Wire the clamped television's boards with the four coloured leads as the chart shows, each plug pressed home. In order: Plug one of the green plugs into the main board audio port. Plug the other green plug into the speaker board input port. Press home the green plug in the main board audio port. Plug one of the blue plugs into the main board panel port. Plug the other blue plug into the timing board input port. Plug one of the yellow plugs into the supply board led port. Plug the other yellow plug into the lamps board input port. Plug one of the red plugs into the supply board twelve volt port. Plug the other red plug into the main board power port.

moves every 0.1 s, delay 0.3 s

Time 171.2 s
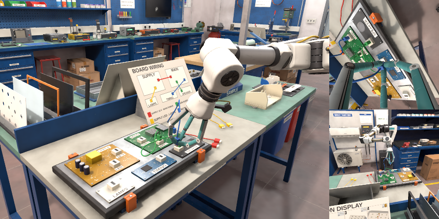C522 R512599429467588533470523408005t500489698i505503697m490505699e617531440

R486519507499496502500e499505498
R491519505e500504498
R496516502500498501500t499521492i487491494
R499512500
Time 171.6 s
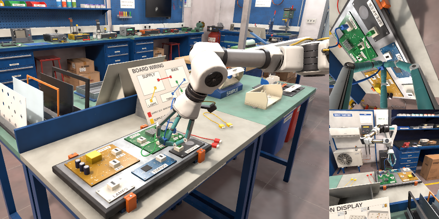C522 R504603433464588530475522406005t500489698i505503697m490505699e615533440

R500507499
hold
Rt499521491i488491494m525479485
Rt499521491
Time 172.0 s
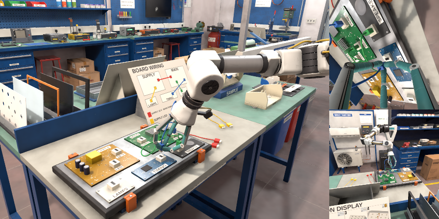C522 R503608434463588529477521405005t500489698i505503697m490505699e615534439

Rt499521491
Rt499521492m525478485
R500499498500500499500t499521492i488492495
R500501498499499498500t499521492
